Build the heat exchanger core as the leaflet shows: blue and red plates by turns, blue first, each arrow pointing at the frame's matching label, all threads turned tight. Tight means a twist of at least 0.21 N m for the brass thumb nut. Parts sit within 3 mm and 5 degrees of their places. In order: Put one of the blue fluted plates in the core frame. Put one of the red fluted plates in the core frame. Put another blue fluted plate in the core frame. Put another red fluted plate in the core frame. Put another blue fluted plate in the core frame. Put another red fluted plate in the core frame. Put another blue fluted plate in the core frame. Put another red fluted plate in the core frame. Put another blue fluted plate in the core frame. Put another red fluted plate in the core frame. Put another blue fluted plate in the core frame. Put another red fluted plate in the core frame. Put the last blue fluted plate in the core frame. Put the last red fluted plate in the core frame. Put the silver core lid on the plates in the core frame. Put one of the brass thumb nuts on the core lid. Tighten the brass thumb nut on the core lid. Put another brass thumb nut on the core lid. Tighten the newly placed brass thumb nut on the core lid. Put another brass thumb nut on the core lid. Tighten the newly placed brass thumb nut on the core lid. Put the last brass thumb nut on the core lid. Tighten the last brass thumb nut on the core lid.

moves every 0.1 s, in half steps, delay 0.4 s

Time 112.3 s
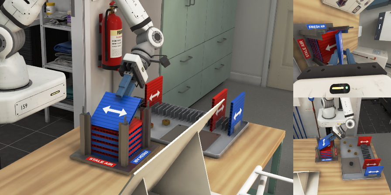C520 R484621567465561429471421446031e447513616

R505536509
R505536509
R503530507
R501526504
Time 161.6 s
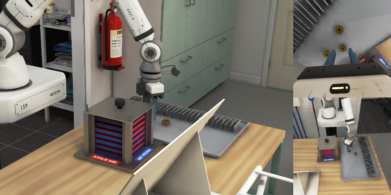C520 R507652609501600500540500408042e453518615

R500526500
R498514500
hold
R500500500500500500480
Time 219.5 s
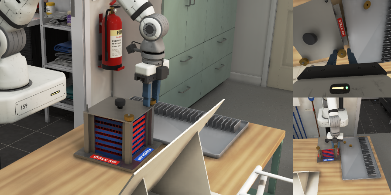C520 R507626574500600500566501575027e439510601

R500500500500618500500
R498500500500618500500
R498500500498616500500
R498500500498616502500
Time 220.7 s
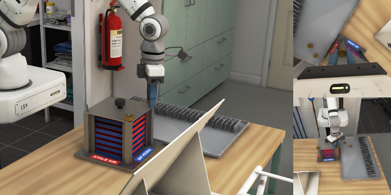C520 R507626574500600500496500400026e439510601

R497500504500616500500
R497500504500618500500
R499500504500618500500
R499500504500618500500
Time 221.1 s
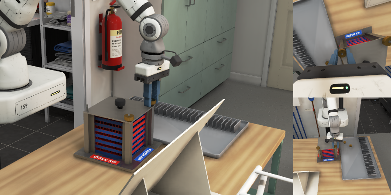C520 R507626574500600500423500436025e439510601

R499500504500616500500
R499500504500616502500
R499500504500618502500
R500500502500618500500
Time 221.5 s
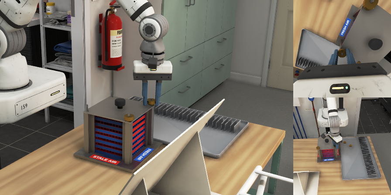C520 R507626574500600500403500525025e439510601

R500500502500608500510
R500500502500566500500
R500500502500514500500
R500500502500454500500
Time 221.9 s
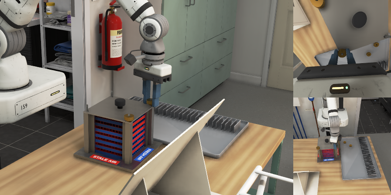C520 R507626574500600500453500588025e439510601

R500498500500408500500
R500498500500386500500
R500500500500384500500
R500500500502384500500
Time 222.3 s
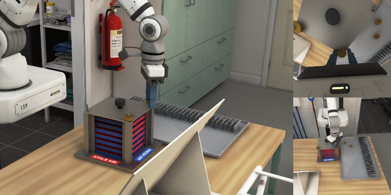C520 R507626574500600500475500597035e439510601

R500500500502382500500
R500500500502382498500
R500500500500384498500
R500498500500384500500
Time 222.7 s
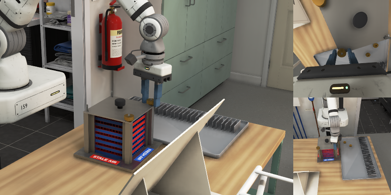C520 R507626574500600500409500541035e439510601

R500498500500382500500
R500500500500382500500
R498500500500384500500
R500500500502384500500
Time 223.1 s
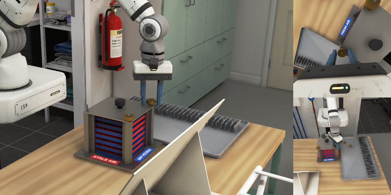C520 R507626574500600500405500470035e439510601

R500500500502382500500
R500500500500382500500
R498500500500382500500
R500498502500384500500
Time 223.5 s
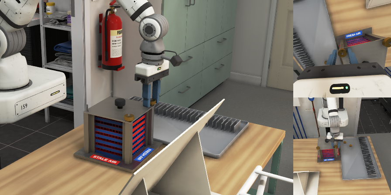C520 R507626574500600500458500409035e439510601

R500500500500384500500
R500500500500382500500
R500500500502382500500
R500498500502384500500
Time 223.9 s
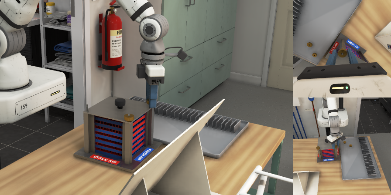C520 R507626574500600500549500413035e439510601

R500500500500384500500
R498500500500382498500
R498500500502382498500
R500498500502384500500
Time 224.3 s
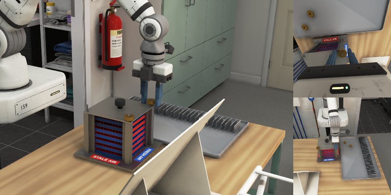C520 R507626574500600500598500478035e439510601

R500498500500392500500
R500500502500430500500
R500500500500472500500
hold
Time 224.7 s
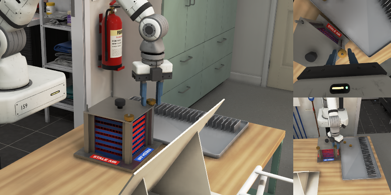C520 R507626574500600500587500549035e439510601

R500500500
hold
hold
hold
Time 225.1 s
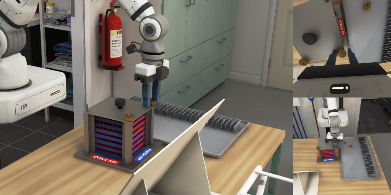C520 R507626574500600500559500580035e439510601

R498498500
hold
hold
hold
R500500500500502500486
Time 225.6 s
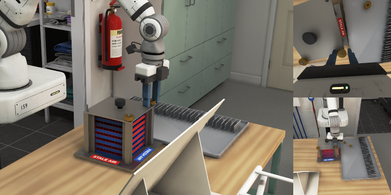C520 R507626574500600500560500580035e439510601

R500500500500514500500
R500500500500552500500
R500500500500592500500
R500500500498612500500
R500500500498616500500
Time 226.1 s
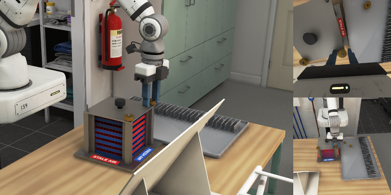C520 R507626574500600500566500575027e439510601

R498500500500618500494
R498500500500618500500
R498500500500618500500
R496500499500616502500
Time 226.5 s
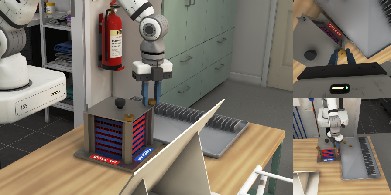C520 R507626574500600500598500517026e439510601

R496500499500616502500
R496500499500618502500
R496500501500618502500
R496500501500618502500
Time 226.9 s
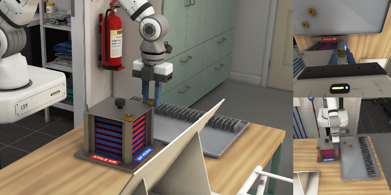C520 R507626574501600500579500438026e439510601

R496500501500616502500
R496500501500616502500
R495500503500618500500
R495500503500618502500
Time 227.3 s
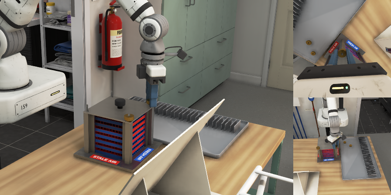C520 R507626574500600500507500400026e439510601

R495500503500618502500
R497500504500618502500
R497500504500616502500
R497500504500616502500
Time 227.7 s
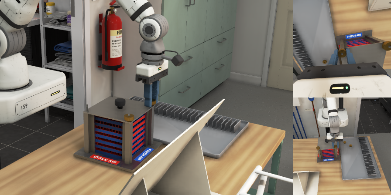C520 R507626574501600500430500428025e439510601

R497500504500618500500
R497500504500618500500
R497500504500618500500
R497500504500616502500
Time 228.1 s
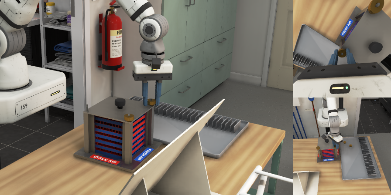C520 R507626574500600500400500504025e439510601

R497500504500616502500
R497500504500608500510
R497500504500568500500
R498500502500514500500
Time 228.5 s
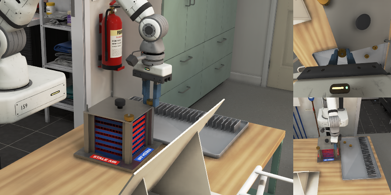C520 R507626574500600500444500583025e439510601

R500498502500452500500
R500498500500408500500
R500500500500388500500
R500500500500384500500
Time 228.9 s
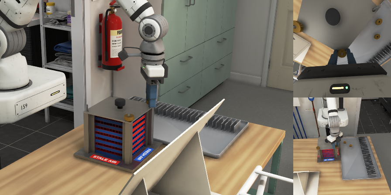C520 R507626574500600500479500598035e439510601

R500500500500382500500
R500500500502382500500
R500500500502384500500
R500498500500384500500
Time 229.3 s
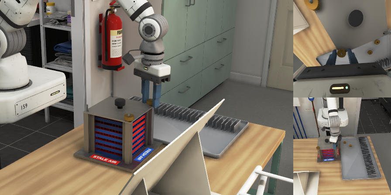C520 R507626574500600500420500559035e439510601

R500498500500382500500
R500500502500382500500
R500500500502384500500
R498500500502384500500
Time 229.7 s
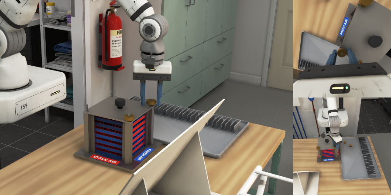C520 R507626574500600500405500470035e439510601

R498500500500382500500
R500500500500382500500
R500498500500382500500
R500500500502384500500
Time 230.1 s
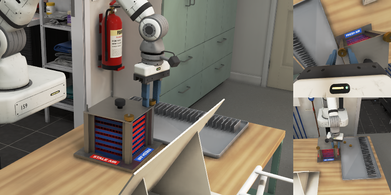C520 R507626574500600500449500414035e439510601

R500500500502384500500
R500500500500384500500
R500500500500382498500
R500498500500382498500
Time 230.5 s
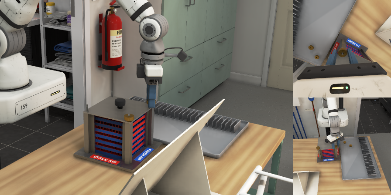C520 R507626574500600500540500408035e439510601

R500498500500382500500
R500500500500384500500
R500500500502384500500
R498500500502384500500
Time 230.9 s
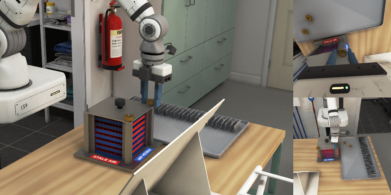C520 R507626574500600500591500459035e439510601

R500500500500382500500
R500500502500390500500
R500500500500430500500
R498500500500472498500
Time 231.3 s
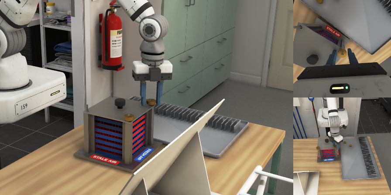C520 R507626574500600500587500549035e439510601

hold
R500498500500500500500
hold
hold
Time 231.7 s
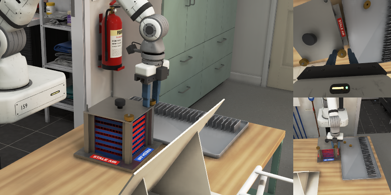C520 R507626574500600500559500580035e439510601

hold
hold
R500500500500504500464
R500500500500514500500
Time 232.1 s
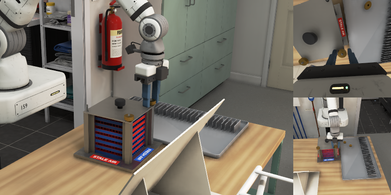C520 R507626574500600500559500581035e439510601

R500500500500552500500
R500500500500592500500
R500500500500612500500
R498500500500616500500
R498500500498618500500
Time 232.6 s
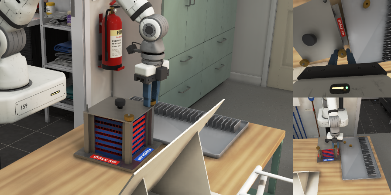C520 R507626574500600500571500570026e439510601

R498500500498618500500
R498500500500618502500
R496500499500618500500
R496500499500618500500
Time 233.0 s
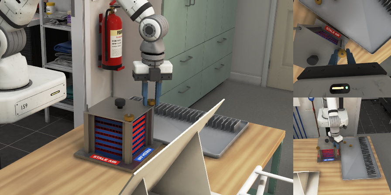C520 R507626574500600500600500496026e439510601

R496500501500616502500
R496498501500616502500
R496498501500618502500
R496500501500618500500
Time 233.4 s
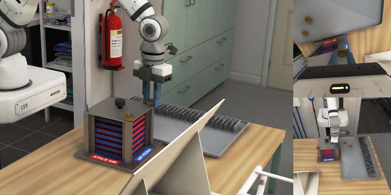C520 R507626574501600500564499423025e439510601

R495500503500614500500
R495500503500594502500
R495500503500576502500
R495498503500566502500
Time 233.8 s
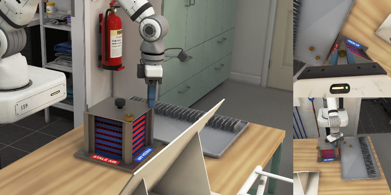C520 R507626574501600500476500403025e439510601

R497498504500562502500
R497500504500562500500
R497500504500562500500
R497500504500562502500
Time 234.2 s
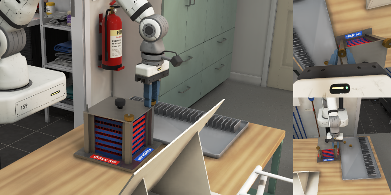C520 R507626574500600500432500426025e439510601

R497500504500560502500
R497500504500546502500
R497500504502532500500
R497500504502524500500
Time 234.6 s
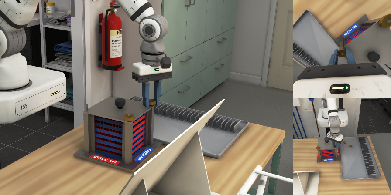C520 R507626574501600500408500462025e439510601

R500500500500494500500
hold
hold
hold
